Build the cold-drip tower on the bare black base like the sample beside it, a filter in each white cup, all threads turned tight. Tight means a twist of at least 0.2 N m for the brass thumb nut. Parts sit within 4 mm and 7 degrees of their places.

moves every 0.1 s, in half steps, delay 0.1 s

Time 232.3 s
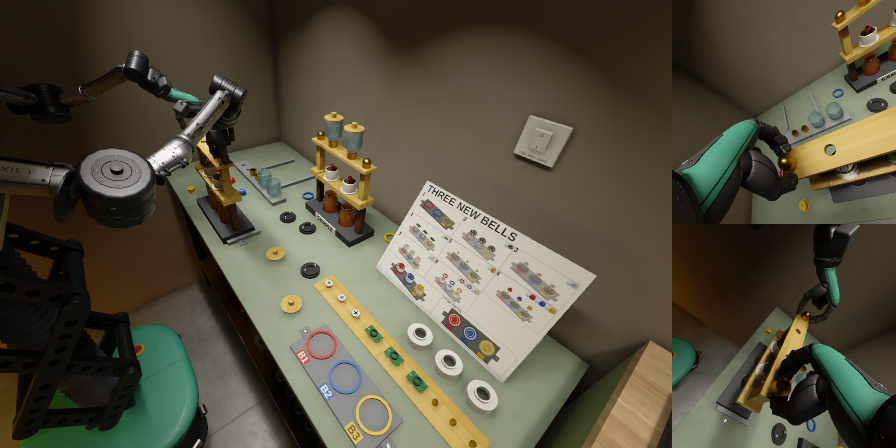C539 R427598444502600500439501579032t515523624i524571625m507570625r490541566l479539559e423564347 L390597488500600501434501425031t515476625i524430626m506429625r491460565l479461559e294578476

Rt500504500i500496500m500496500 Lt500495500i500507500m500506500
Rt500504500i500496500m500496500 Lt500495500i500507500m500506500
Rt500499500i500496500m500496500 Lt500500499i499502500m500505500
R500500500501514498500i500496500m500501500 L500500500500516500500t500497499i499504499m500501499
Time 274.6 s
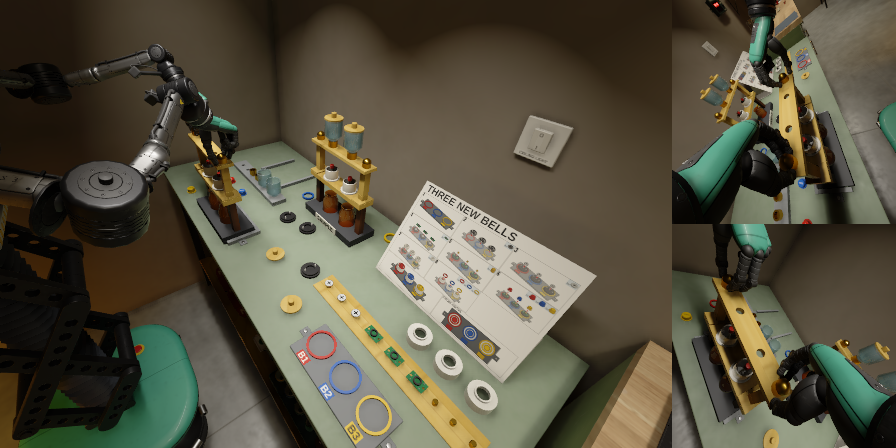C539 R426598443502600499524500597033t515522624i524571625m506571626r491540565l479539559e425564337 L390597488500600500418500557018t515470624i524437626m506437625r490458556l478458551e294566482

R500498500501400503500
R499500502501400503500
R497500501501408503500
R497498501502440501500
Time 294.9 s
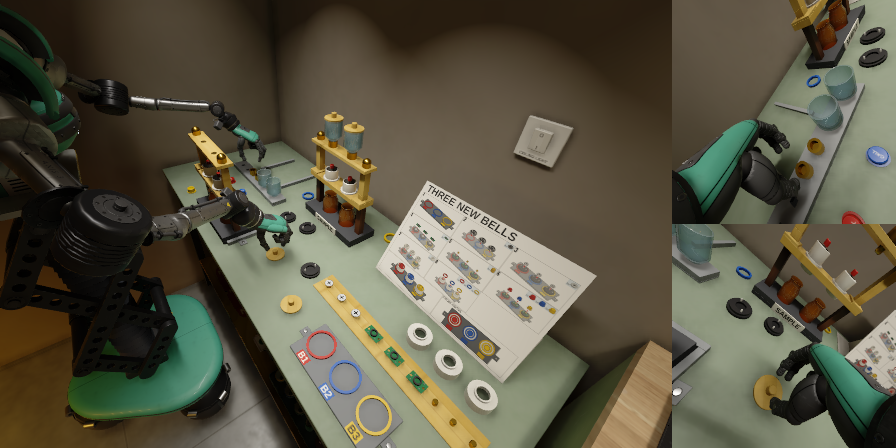C539 R462658420501600499579500562032t515523624i524570626m506571625r490540566l479539559e424572331 L420647537500600499400500490046t515484624i523423625m506423625r490459566l478461560e317583511

L500526500
L500508500
hold
hold
L499512497t500495500i500505500m500504500
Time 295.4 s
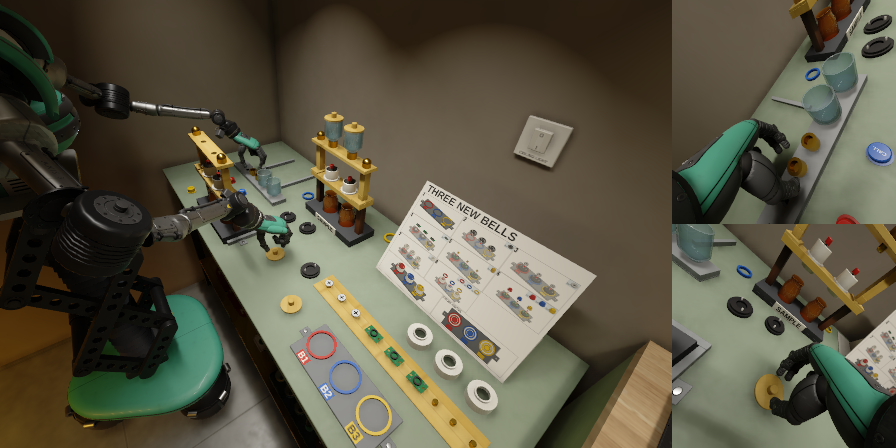C539 R462658420502600499579499562032t515523624i524570626m506571625r490540566l479539559e423572331 L420652537501600499401501489046t515484624i523423625m506423625r490459566l478461560e318585509

L499526497501498503500
L499532497i500505500m500504500
L499526497t500496500i500505500m500504500
L499516497i500505500m500504500
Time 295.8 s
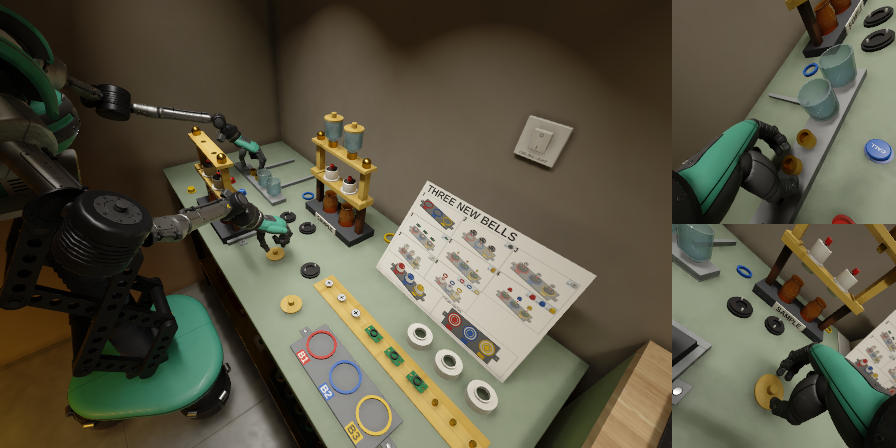C539 R462658420502600499579499562032t515523624i524570626m506571625r490540566l479539559e423572331 L420657536500600500401499488037t515479624i523427625m506427625r490459566l478461560e319586508

Lt500497500i500505500m500504500
L499500502t500496500i500505500m500504500
Li500505500m500504500
Lt500496500i500505500m500504500
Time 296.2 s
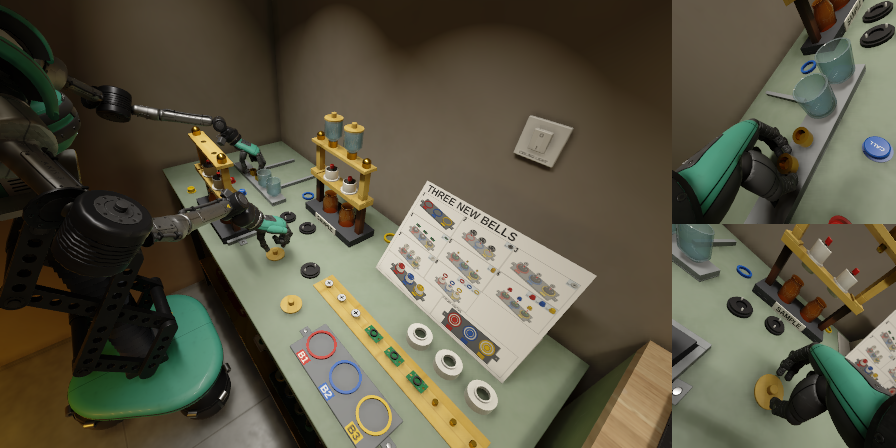C539 R462658420502600499579499562032t515523624i524570626m506571625r490540566l479539559e423572331 L420659536500600500401500488028t515476624i523433625m506431625r490459566l478461560e320587507

Lt500496500i500506500m500504500
Lt500501500i500500499m500504501
Lt500499499i500502499m500499500
Lt500493499i499503499m500501499l500499499
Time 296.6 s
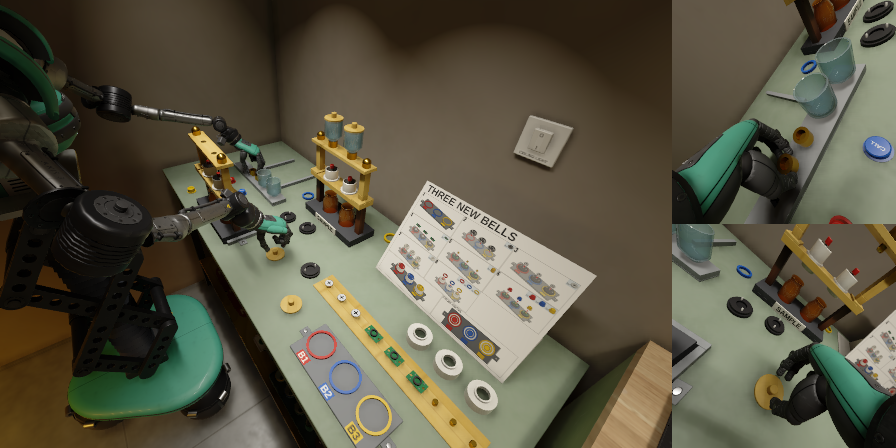C539 R462658420502600499579499562032t515523624i524570626m506571625r490540566l479539559e423572331 L420659536500600500401500488024t515475625i524437626m506435625r490459566l478461560e320587507

Lt501488498i499506499m500502498r500500497l501500497
R500500500t500502500i500496500m501497500 Lt501487497i499507498m500505498
R500510500499502502500t500505500i500494500m501495500 Li499507498r500500497l501499497
R500520500i500493500m500495500 Lm500506498r500500497l501499497
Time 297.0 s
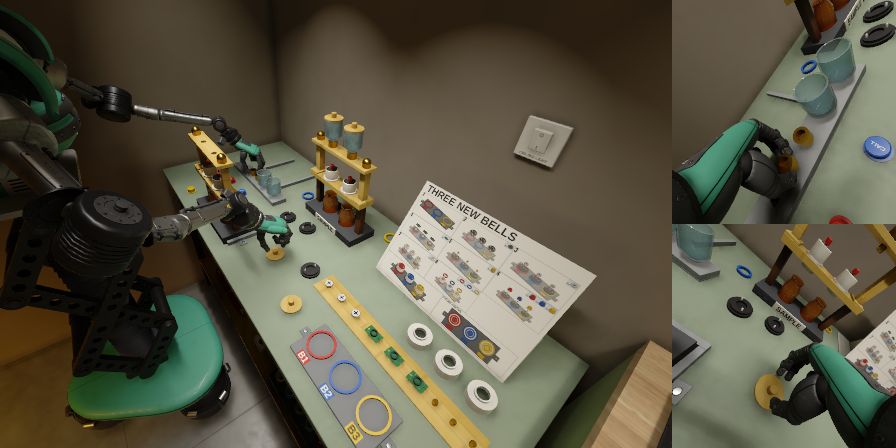C539 R462658420502600499579499562032t515523624i524569626m506570625r490540566l479539559e423572331 L420659536500600500401500488022t515473624i524437626m506435625r490459564l479461558e320587507

R499526502t500504500i500493500m500495500 Li499507498
R499522502502500501500t500504500i500493500m500495500 Lr500500497l500500498
R498514499t499504500i500493500m500495500
Rt499504500i499493500m500495500 Lr500499497l500500498
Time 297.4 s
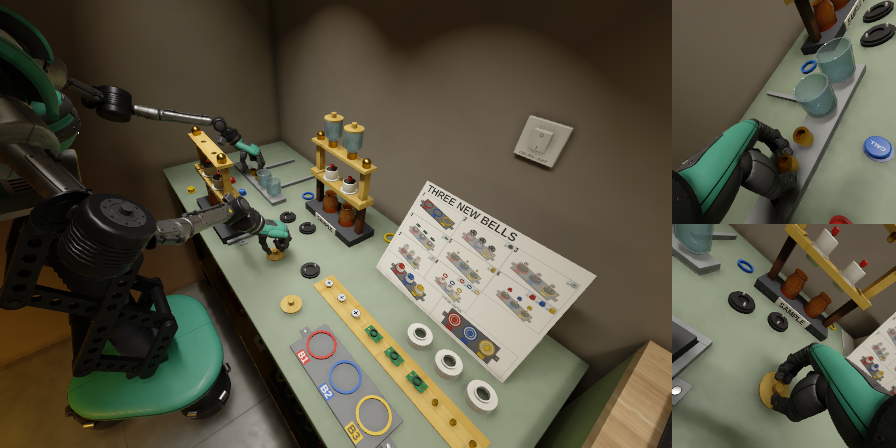C539 R462663420501600499579500561019t516528624i524561626m506564625r490540566l479539559e423575333 L420659536500600500401500488021t515473624i524438625m506435625r490459561l479460555e320587507

Rt500504500i499493499m500494500
Rt500504500m500494500
Rt501500500i500499499m500494500 Lr499499498l500499498
Rt500503499i500497499m500499499
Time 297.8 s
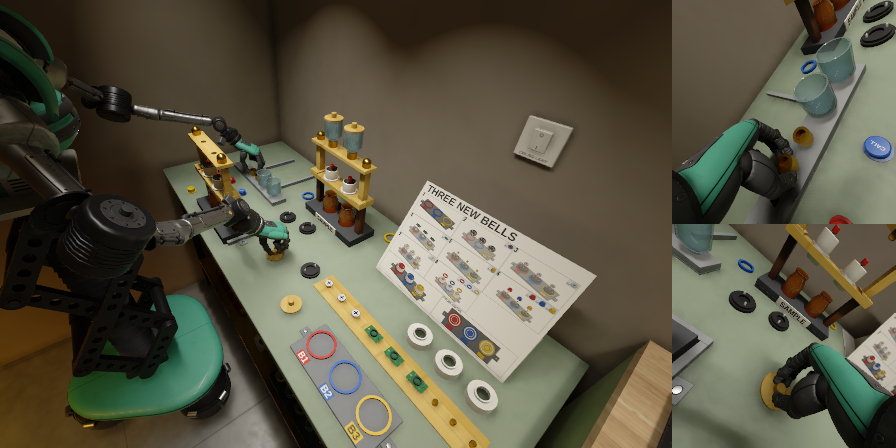C539 R462664420500600499579500561009t515532625i524555626m507557626r490540566l479539559e423575333 L420659536500600500401500488021t515473624i524438625m506435625r490459558l479460553e320587507

Rt501508498i499495499m500498498r500500499l500500499
Rt501513496i499494498m499497497r500500497l501500497
Rt501510497m499497498
Rr500500497l501501497
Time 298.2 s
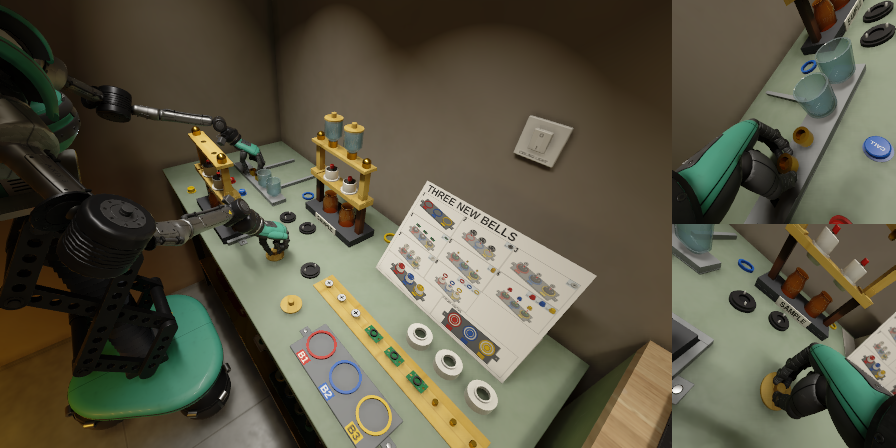C539 R462664420500600499579500561007t515533624i524553626m506557625r490540564l479539558e423575333 L420659536500600500401500488021t515473624i524438625m506435625r490458556l478459551e320587507

R502496501m500496499r500500497l501501497 L500496500
R502482501 L500482500
R500460500r500500497l500500498 L500464500
R497432501500494500500r500500497l500500498e512460481 L500438500e478480524
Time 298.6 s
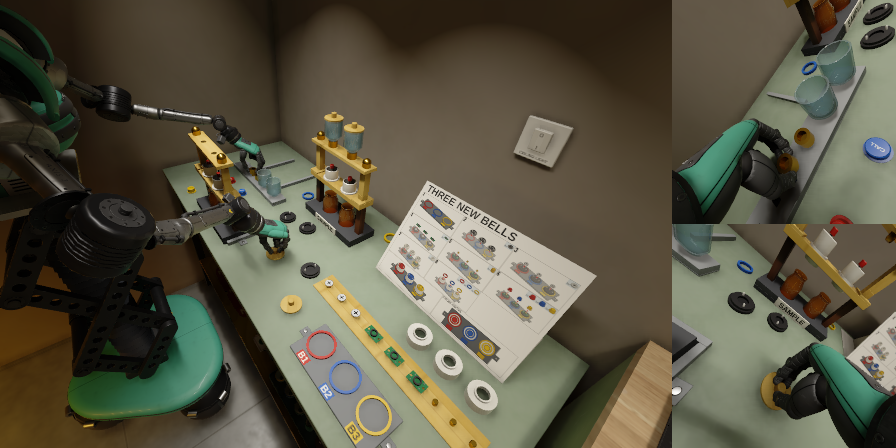C539 R462661420500600499579500561007t514533624i524553625m506557625r490540561l479540554e423574333 L420657536499600500401499488021t515473624i524438625m506435625r490458556l478459551e319586508

R494412504500488500500e513448477 L500414496500496500500
R489402511500482500500 L499398491500494500500
R480404518500480500500t502510498i498494498m500495498r500501498l500501499 L502392484498494499500
R468414528499480502500t502511497 L502394473498492499500
